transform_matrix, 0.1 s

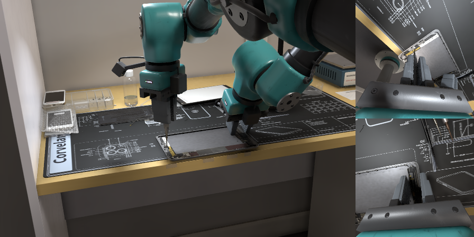R 809 -116 22, 46 -14 -88, -29 -96 0, 24. L 833 65 81, 0 0 -100, 43 -90 0, 10. Camera 123 465 393, 80 -48 -37, -53 -85 -4
right matrix: 0.843 -0.286 0.455 0.809 -0.251 -0.958 -0.137 -0.116 0.475 0.001 -0.880 0.022; gripper: 0.024
left matrix: 0.904 0.428 0.003 0.833 0.428 -0.904 0.003 0.065 0.004 -0.002 -1.000 0.081; gripper: 0.010

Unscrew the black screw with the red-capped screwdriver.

right matrix: 0.843 -0.286 0.455 0.809 -0.250 -0.958 -0.139 -0.116 0.475 0.003 -0.880 0.022; gripper: 0.000
left matrix: 0.612 0.791 0.002 0.832 0.791 -0.612 0.004 0.065 0.004 -0.001 -1.000 0.078; gripper: 0.000
